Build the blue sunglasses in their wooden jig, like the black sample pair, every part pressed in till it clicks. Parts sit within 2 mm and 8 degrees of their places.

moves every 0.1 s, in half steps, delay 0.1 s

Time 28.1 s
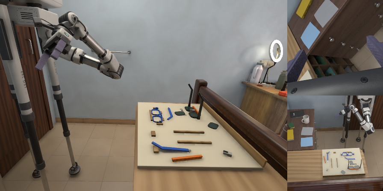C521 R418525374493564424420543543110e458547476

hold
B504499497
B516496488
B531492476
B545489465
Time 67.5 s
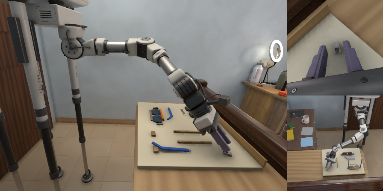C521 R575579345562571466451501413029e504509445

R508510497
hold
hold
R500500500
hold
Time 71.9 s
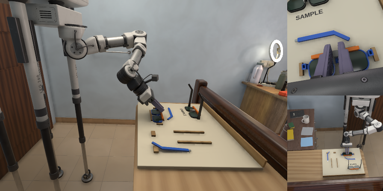C521 R527577404573569502503500400012e493500485

hold
hold
hold
R496502500501498503500
R494502500
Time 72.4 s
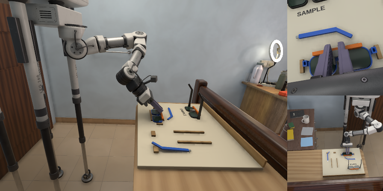C521 R527578405573569503504500400012e493501485

R494506500
R498508499
R500510500
R500510500
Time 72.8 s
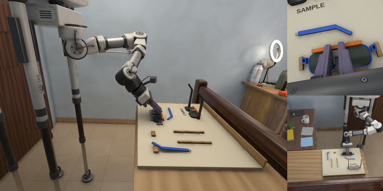C521 R525579405572569504505500400012e493502485

R500508500
R500506500
R500508500
R500510500499500502500
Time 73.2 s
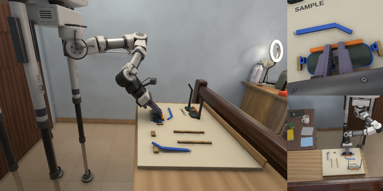C521 R526581405572569504505500400012e494503484

R500514500
R500512500
R500516500
R500520500
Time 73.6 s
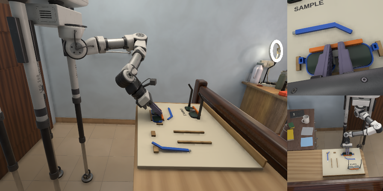C521 R526581405572569504505500400012e494504484

R500522500
R500524500
R500528500
R500532500
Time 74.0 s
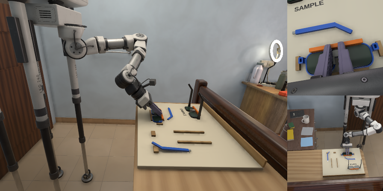C521 R526582405573568504505500400012e494504484

R500534500
R502504501500500504500
R500504500
hold
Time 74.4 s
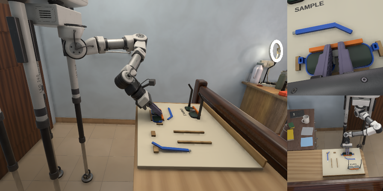C521 R526582405574568504505500400012e494504484

hold
hold
hold
R500500500500500500500
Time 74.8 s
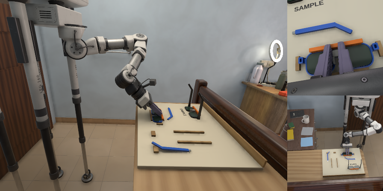C521 R526582405573568504505500400012e494504484

hold
hold
hold
R500502500500500500510
R500502500500500500508
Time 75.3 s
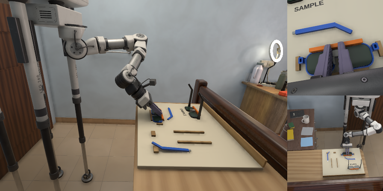C521 R526582405573568504505500400012e494504484

hold
hold
R500500500
R500496500499500502500
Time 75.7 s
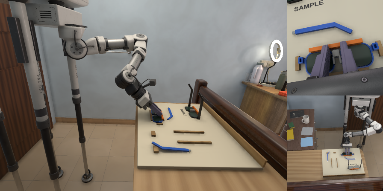C521 R526582405573568504505500400020e494504484

R500488496500500504500
R502478484
R504468469499500502506
R507468451
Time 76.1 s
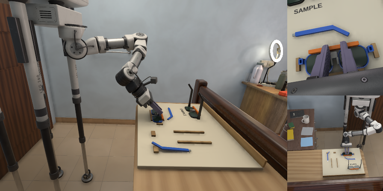C521 R526579403572570504505500400020e494503484

R510472435
R512480418499500502500e527500425
R515486408
R513494408
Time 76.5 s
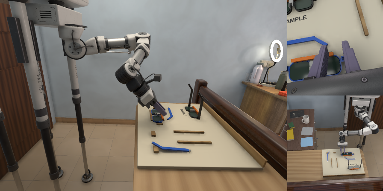C521 R529573385571570504506500400026e500503468

R511500411
R513506412499500502500
R515510408
R512516410497502501500
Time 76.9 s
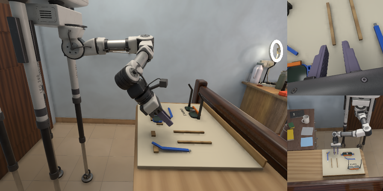C521 R531573368570571504506500400026e503506454

R511520416
R511526427
R508526438
R504522458e495508459
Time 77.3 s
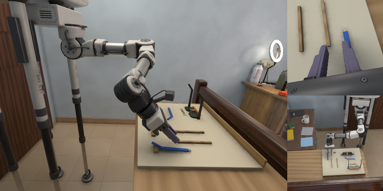C521 R534578351570571503505499400026e504511437

R503514477e500506478
R501506492e500504496
R501502498499500502500
hold
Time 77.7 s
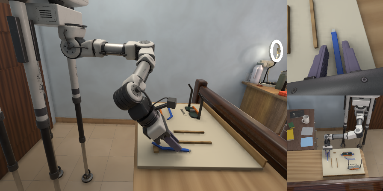C521 R534581347570571503505499400026e503513431

hold
R502502501501500498500
R504504500
R507510499503500497500
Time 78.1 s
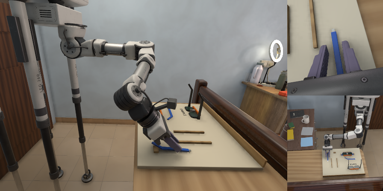C521 R535581347570571503505499400026e503513431

R509512499
R506512500503502497500
R506508500
R504504500501500498500
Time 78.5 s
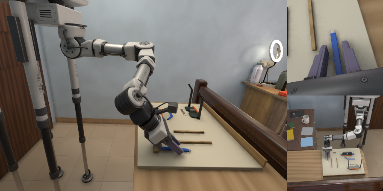C521 R536584346571570504504501400026e503514430

hold
hold
R500500500500500500474
hold
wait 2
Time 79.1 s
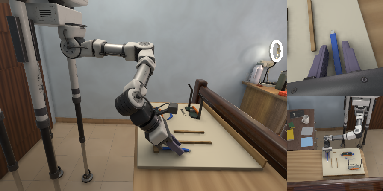C521 R537584346572569504505501400025e503514430

hold
hold
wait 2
R499494502
R498486504497498503500
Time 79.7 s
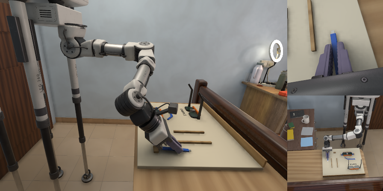C521 R537584346572569504505501400009e503514430

R497476507492492508500
R496472514486484514500
R494468526475474522500
R492468536468466530500
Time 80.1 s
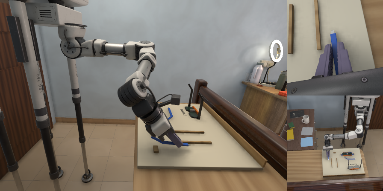C521 R536579349566575504513494401009e503513433

R489472543462462534500
R488478545462462534500
R486480548462462534500
R486482553461460536500
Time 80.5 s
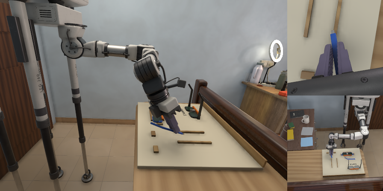C521 R533573358546589497543475413009e504517448

R486484553461460536500
R485488550464462535500
R485490552464462535500
R486492555461462536500
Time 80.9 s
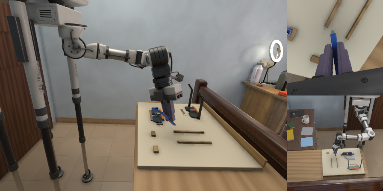C521 R530569369525595481573469439009e500526466

R486494553461462536500
R486496548462462534500
R487500547462460534500
R487504547461460536500e439570563
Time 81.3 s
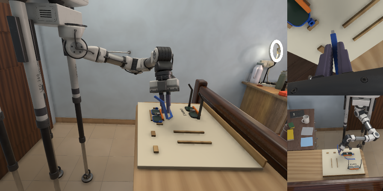C521 R527568380509590458593478472009e491539483

R489506541465464533500e440566551
R491508531471470527500
R494508519479480519500
R497508512486486512500
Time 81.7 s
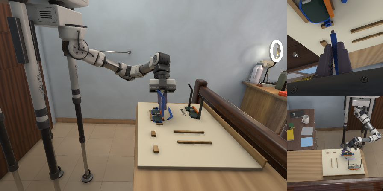C521 R525569387503579439600496500009e478554494

R500504506493494506500
R499502502
hold
hold
R499502497502498501500
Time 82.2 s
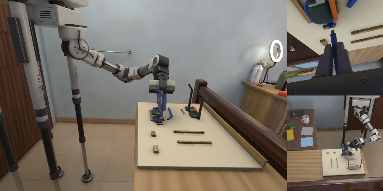C521 R524570389503576435600500504009e474558495

R496504494
R495504491502500501500
R498508495
R500510500
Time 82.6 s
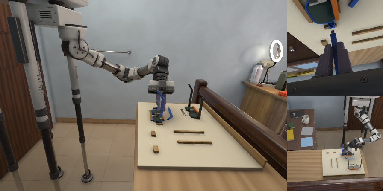C521 R524570387503577436600501505009e475558495

R500512500
R500510500
R500510500
R500508500
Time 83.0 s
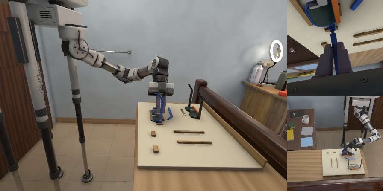C521 R524573387502577436600501505009e474559495

R500508500
R500512500
R500508500
R500508500
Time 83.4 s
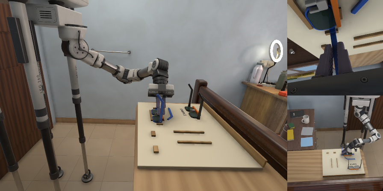C521 R524575387502577436600501505009e474560495

R500512500
R500514500
R500516500
R500520500
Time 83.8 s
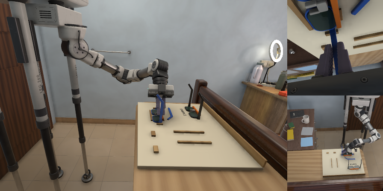C521 R524575387503577436600500505009e473560495

R500524500
R500502500502500501500
hold
R501502498
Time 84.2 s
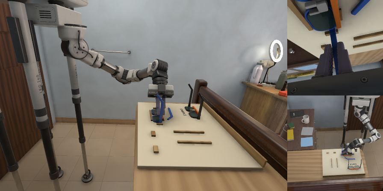C521 R524575388503576435600500505009e473561495

hold
hold
hold
R498502499502500501518
hold
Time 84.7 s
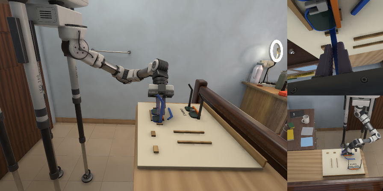C521 R524575388503577436600500505009e473560495

hold
hold
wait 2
R501498503
R501494507
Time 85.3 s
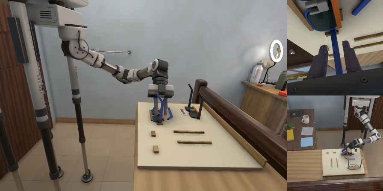C521 R524575387503577437600501505027e473560495

R499486513
R499476519
R500468526506500500500
R504466532515500500500
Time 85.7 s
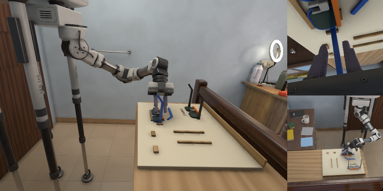C521 R523572390503577437600501505027e473559496

R508472534528502501500
R512486533540502502500
R517498533549502503500
R523506533554500501500
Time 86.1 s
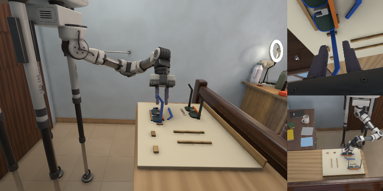C521 R525567397502588453600500504027e480546498

R526512537558500501500
R525518539562502502500
R525524539562502502500e546406443
R525526539560502501500
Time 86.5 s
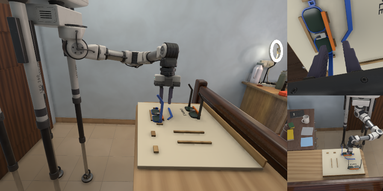C521 R530569405500600493600500503027e491528489

R525528539560502501500e535382421
R525534539562502502500e531376400
R524528536560500501500e524408391
R517526527549500501500e517448397
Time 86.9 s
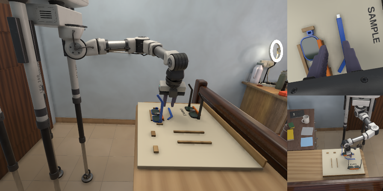C521 R536575414499592538600500502027e499504472

R514520519537502500500e510470420
R508516512524502499500
R502508505513500499500
hold
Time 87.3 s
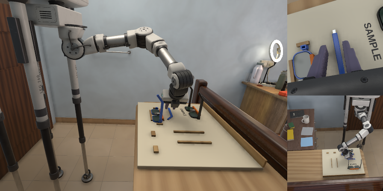C521 R539580418499577563600500501027e502497455

R500502500
hold
hold
R499502502
R500506504
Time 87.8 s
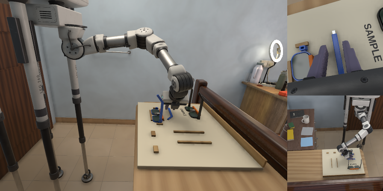C521 R539580419499576565600500501027e502498454

R501508509
R502510512
R501512513
R501514513497500501500
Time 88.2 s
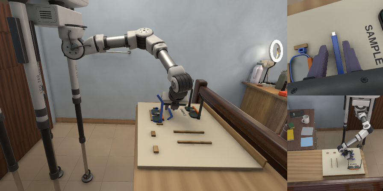C521 R539582420499576565600500501027e502499455

R501510509
R500506504
R500504504
R500504504500500500472
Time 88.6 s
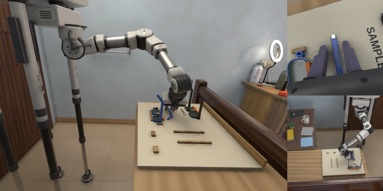C521 R539584422499577564600501501027e502499457

hold
hold
hold
hold
hold
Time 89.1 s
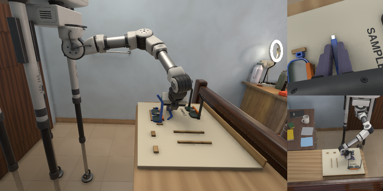C521 R539584422498577564600501502010e502499457

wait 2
R500498500
R497492501
R491480501
R484470502496500500500
R475466503483500499500
